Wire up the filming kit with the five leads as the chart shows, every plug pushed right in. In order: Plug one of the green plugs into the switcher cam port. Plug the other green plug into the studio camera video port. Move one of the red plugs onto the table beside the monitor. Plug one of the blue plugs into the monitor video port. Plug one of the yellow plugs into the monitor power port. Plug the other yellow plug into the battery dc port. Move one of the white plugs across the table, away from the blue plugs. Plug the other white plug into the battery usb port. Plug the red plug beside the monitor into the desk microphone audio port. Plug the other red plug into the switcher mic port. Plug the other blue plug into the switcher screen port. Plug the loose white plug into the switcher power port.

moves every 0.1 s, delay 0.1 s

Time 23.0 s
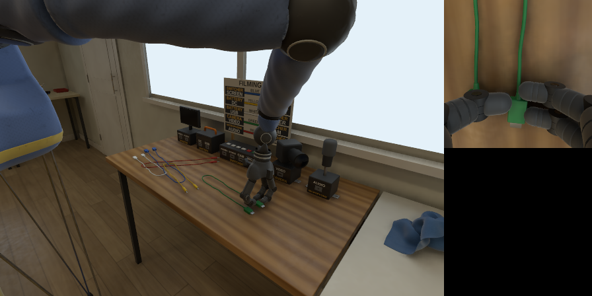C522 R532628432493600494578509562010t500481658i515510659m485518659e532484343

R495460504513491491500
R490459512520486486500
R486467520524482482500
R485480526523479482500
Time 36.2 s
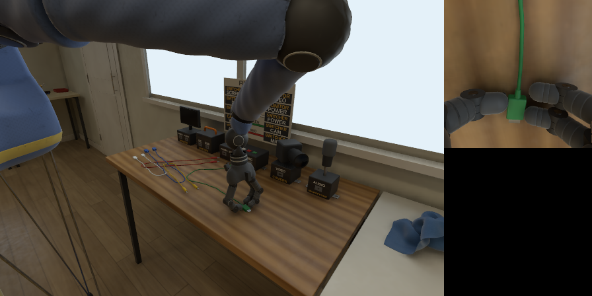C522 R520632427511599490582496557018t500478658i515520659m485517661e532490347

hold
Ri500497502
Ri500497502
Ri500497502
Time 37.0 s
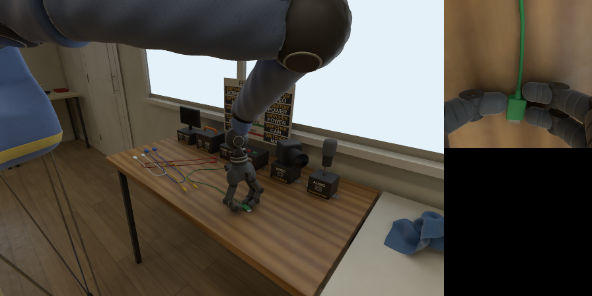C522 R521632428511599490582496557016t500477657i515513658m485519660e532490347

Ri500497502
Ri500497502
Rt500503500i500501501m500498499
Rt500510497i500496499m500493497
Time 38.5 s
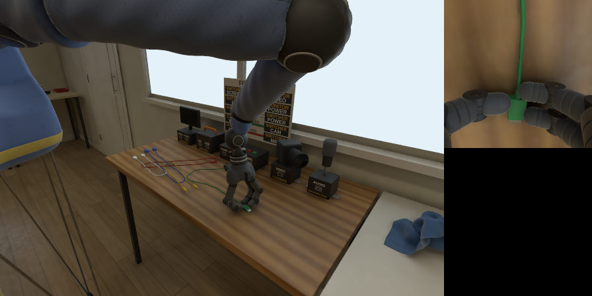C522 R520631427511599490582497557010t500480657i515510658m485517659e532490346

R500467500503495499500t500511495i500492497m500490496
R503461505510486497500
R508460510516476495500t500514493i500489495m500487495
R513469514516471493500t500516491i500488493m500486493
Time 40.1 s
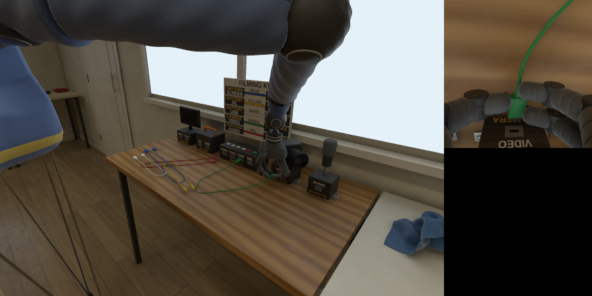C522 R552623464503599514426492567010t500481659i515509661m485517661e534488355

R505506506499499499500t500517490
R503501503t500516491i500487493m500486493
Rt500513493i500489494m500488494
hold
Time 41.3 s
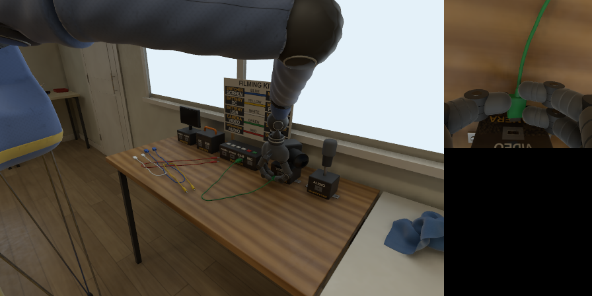C522 R554624465503599514425493566009t500481659i515510661m485516661e534490358

R500498501502500502500
R501497502504501504500
R502497501506501505500t500514492
R503496501507501505500
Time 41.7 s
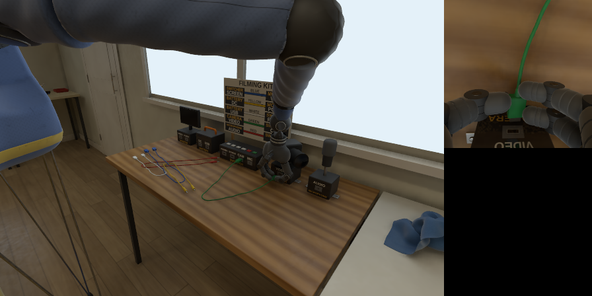C522 R554624466499598519426486566009t500481659i515510661m485516661e534489356

R503496501505501504500
R501497501503500502500
R499498501502500501500
hold
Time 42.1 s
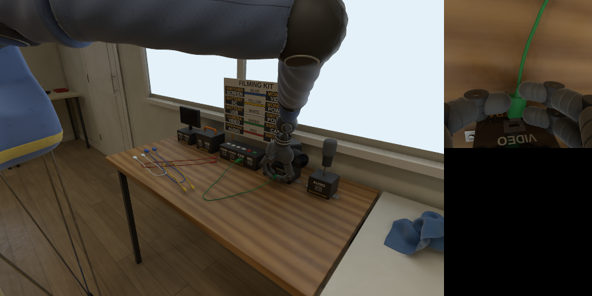C522 R555624467495597524428480566010t500481659i515510661m485516661e533489353

hold
hold
R500499499501500499500
R501499500501500498500
R502498502
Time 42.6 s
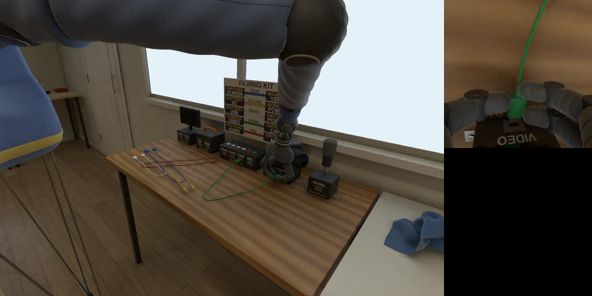C522 R556624467496597525427480566010t500481659i515510661m485516661e533489352

R502497504
R503498504
R503498504
R502498503
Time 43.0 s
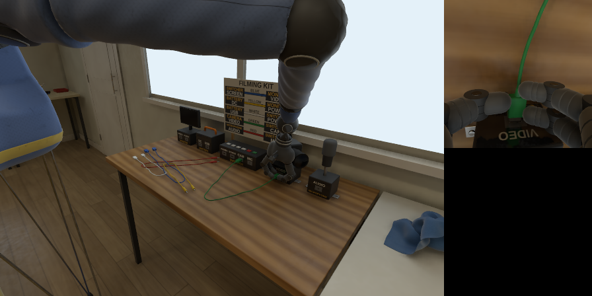C522 R557624469496597525427480566010t500481660i515510661m485517661e533490354

R503497504i500488493
R504498505t500516491i500487493m500486493
R499498499t500518489i500485491m500484491
hold
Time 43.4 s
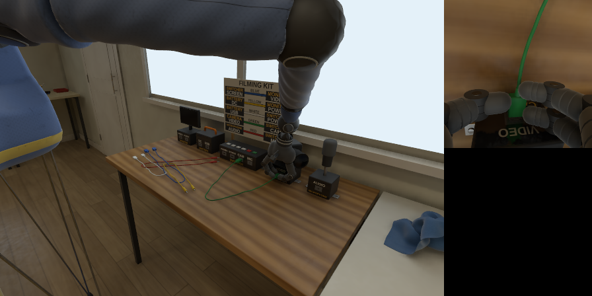C522 R558624470496597525427480566010t500481660i515510661m485517661e533490355

Rt500518489
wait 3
Rt500517490i500486492m500485492
R500498501t500514492i500488493m500487493
R501498502
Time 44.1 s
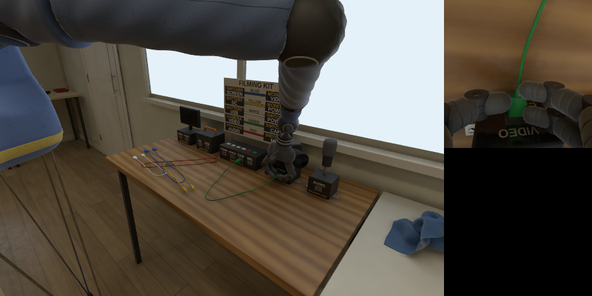C522 R558624469496597525427480566010t500481660i515510661m485517661e533490355

R503498503t500515491i500487493m500486493
R504498504t500517490i500486492m500485492
R505498505t500518489i500485491m500483491
R505498506
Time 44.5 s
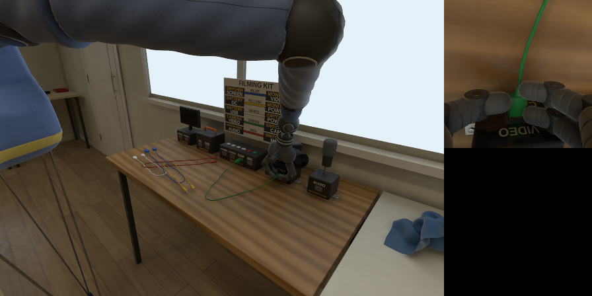C522 R558624470496597525427480566010t500481660i515510661m485517662e534490356

R505498506
R505497506
R506497507
R507498508
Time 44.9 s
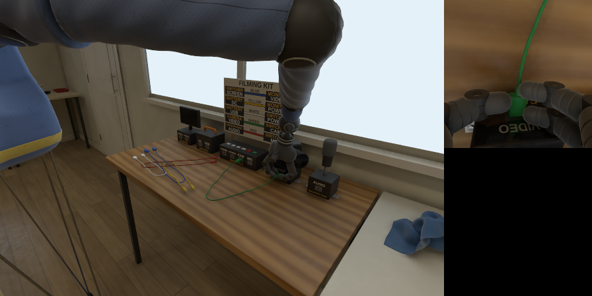C522 R559624471496597525427480566010t500481660i515510662m485517662e534491357

hold
hold
hold
R503498504
R500498501m500483491
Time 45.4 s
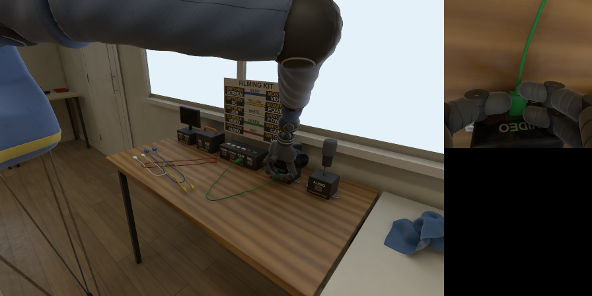C522 R559624471497597525427481566010t500481660i515510662m485517662e534491356

R500498500t500512492i500492493m500489493
Rt500502497i500505497m500499497
Rt500494499i500511498m500507498
Rt500492501i500513499m500508499
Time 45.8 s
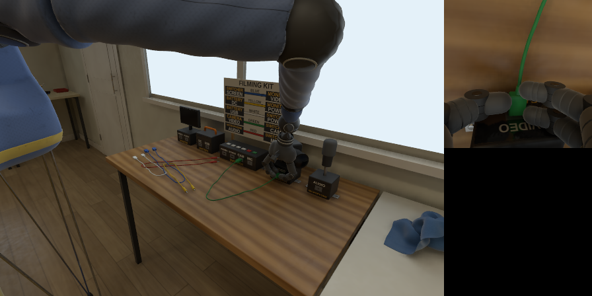C522 R559624471497597525427481566011t500481658i515512659m485518660e534490356

Rt500491502i500511501m500508500
Rt500493501m500506501
Rm500504501
Rt500498499
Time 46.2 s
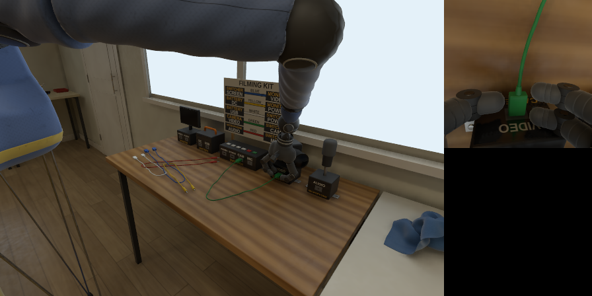C522 R559624471497597525428481566030t500472660i515524660m485525660e534490356

hold
R499496500t500501499
R499493500
R498488499t500503500i500499500m500499500
R495481495t500505499i500497499m500496499
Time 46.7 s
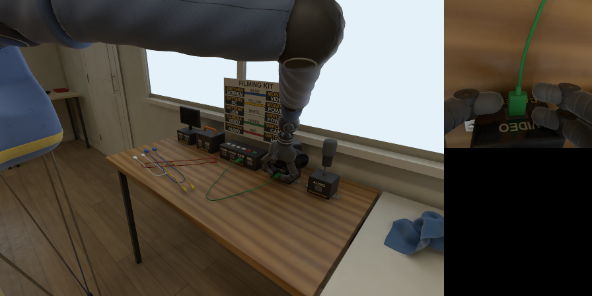C522 R559623471497597525428480566031t500472658i515525660m485527660e534490355

R491475491500500499500t500507497i500495498m500494497
R485468487504501497500t500507497i500495498m500494497
R479464487508501495500t500498501i500502501m500500501
R469469502513502493500
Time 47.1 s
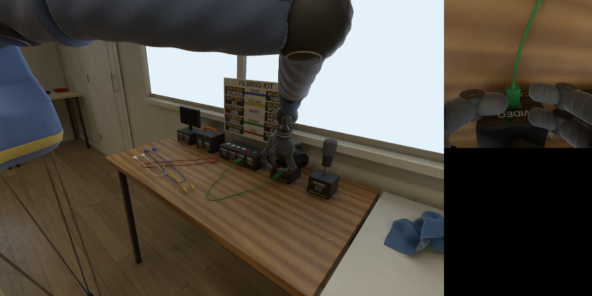C522 R555612467501596529428480566019t500479656i515520658m485521658e531485341

R458479521517504492500
R455490535519504493500
R456497541521504495500
R457501543521503498500
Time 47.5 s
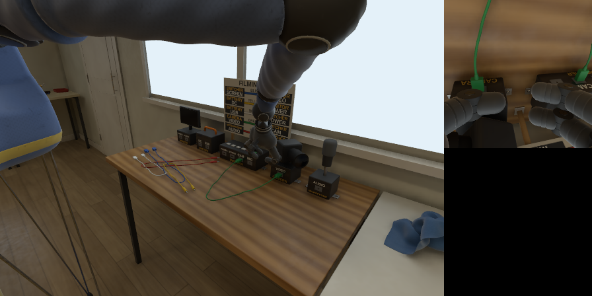C522 R538604478513585551428473564026t500475658i515524660m485523660e529485335

R458502542519503501500e504511516
R459501542513502505500
R459500544507501508500
R458501545497500510500
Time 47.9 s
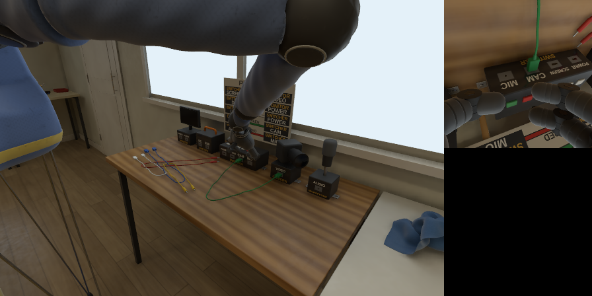C522 R521605497513573567433457560027t500475658i515524660m485524660e532490346

R459500546488501511500
R464498542482501509500
R470498535480501506500
R473498531479502505500
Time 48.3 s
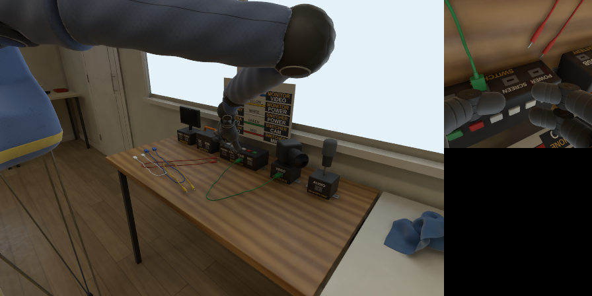C522 R505606515503585553440459568027t500474658i515524660m485524660e535495375

R475499529479502504500
R476501527479502502500
R478503526480502500500
R479509524480502499500
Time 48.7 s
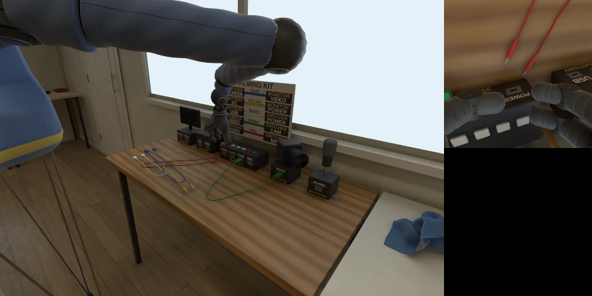C522 R495607527499596527443477579027t500474658i515524660m485524660e531496410

R481516522479502499500
R485520516483502499500e472501570
R491520509490501498500e480499545
R497517503495500498500
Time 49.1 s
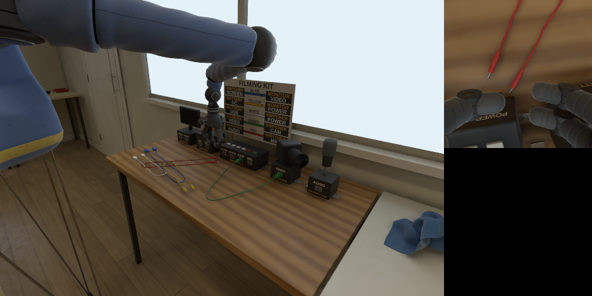C522 R488615534499600503445497584025t500474658i515524660m485519658e522496435

R501514501m500505502
R501507501
Rm500503501
R501502501m500503501
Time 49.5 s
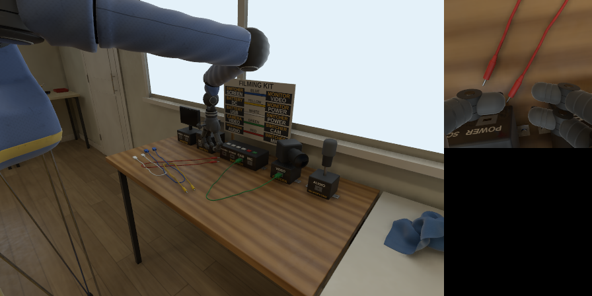C522 R488619535500600501444499583027t500474658i515524660m485523660e520498438

hold
hold
R502505501497503500500t500501500i500499500m500501500
R501510502496504500500m500499500
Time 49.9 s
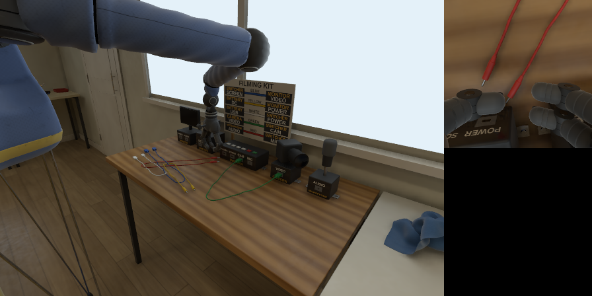C522 R487620535500600502444499583027t500474658i515524660m485524660e520498438

R501516502493507498500m500499500e486500526
R502521503490509497500e479497539
R503521505491508498500e480503534
R506519504493506499500m500499500e485509522
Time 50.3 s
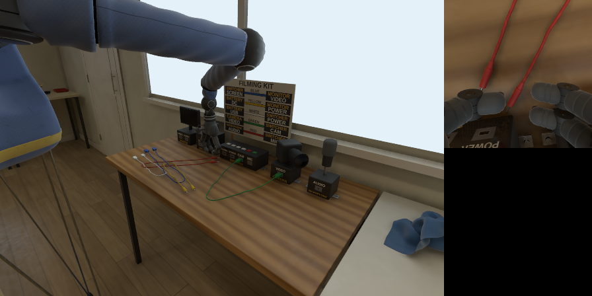C522 R486626534504600497448505585025t500475658i515523660m485523660e516498445

R508517503e487510518
R507514502
R507510503
R506507503
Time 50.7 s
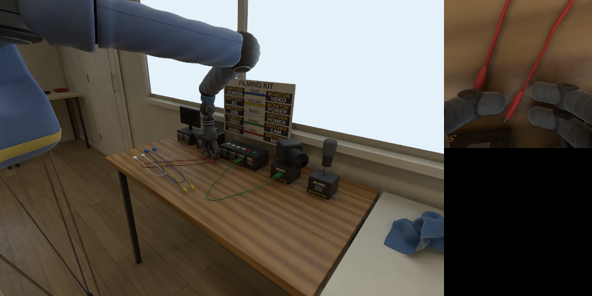C522 R486632534506600496448506585025t500475658i515523660m485523660e515500447

R506504503
Rt500500501
Ri500501501m500501500
hold
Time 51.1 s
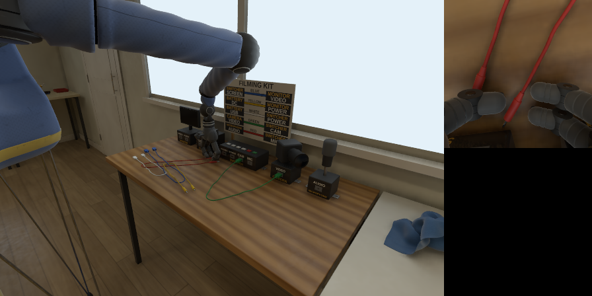C522 R486632534506600496448506585025t500475658i515523659m485523660e515500447

hold
hold
R505499502
R504495502
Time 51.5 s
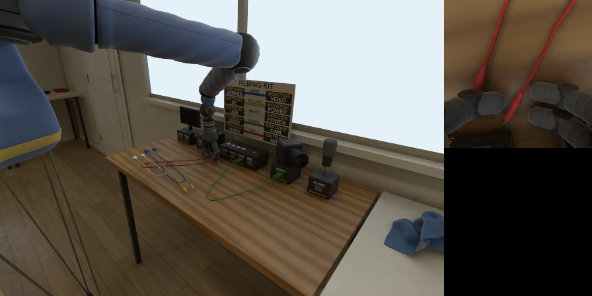C522 R486632534506600496448506585025t500475659i515523660m485523660e515500447

R506495503i500501501
R508496505496506502500
R508497505i500500499
R508499505m500502500
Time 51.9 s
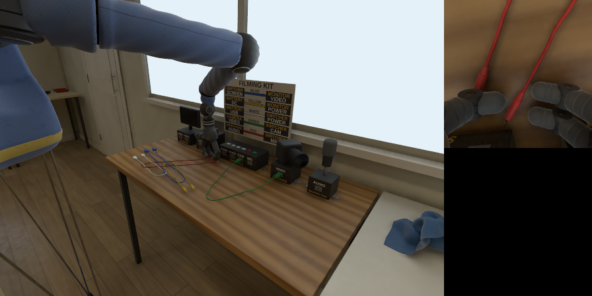C522 R486632534506600494448508585025t500475659i515524661m485522660e514500448

R507504504i500499500
R507509504
R507509504m500502500
hold
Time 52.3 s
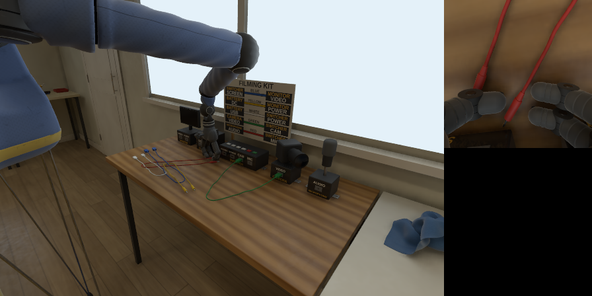C522 R487632534506600496448506585025t500475659i515523660m485523660e515500447

hold
Rt500505500i500497501m500497500
Ri500496501m500495500
Rt500505500i500496501
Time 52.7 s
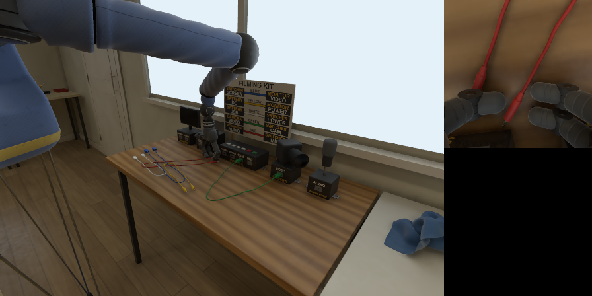C522 R486632535506600496447506585022t500477659i515521660m485522660e515500447

R508508502t500504500i500496500m500495500
Ri500496501m500495500
Rt500503500i500496501m500495500
Rt500503500i500496501m500495500
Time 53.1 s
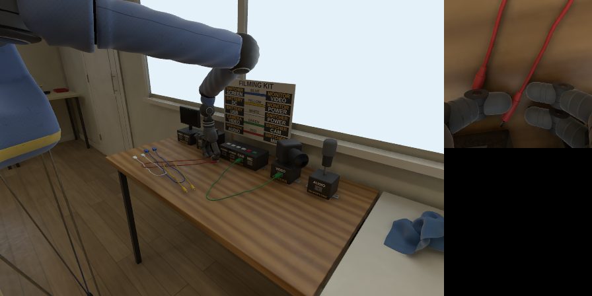C522 R486632535506600497447505585013t500482659i515517659m485518660e515501446

Rt500503500i500496501m500495500
Rt500504500i500496501
Rt500504500i500496501m500495500
Rt500498500i500496501
